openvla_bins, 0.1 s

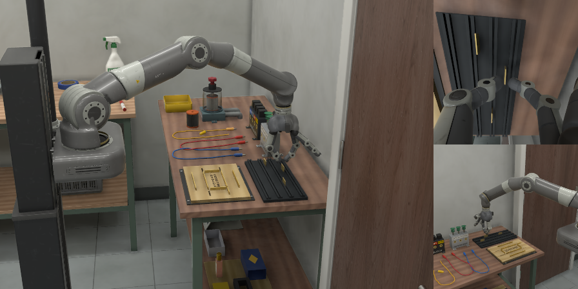R 248 45 2157, 4 92 39, 98 -10 14, 8, tips 0 -17 176, 30 122 159, 0 14 178, -30 125 157. Base. Camera 911, 1 -93 -38

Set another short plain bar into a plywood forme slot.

128 130 129 128 128 128 15 128 128 128 128 128 128 128 128 128 128 128 128 128 128 128
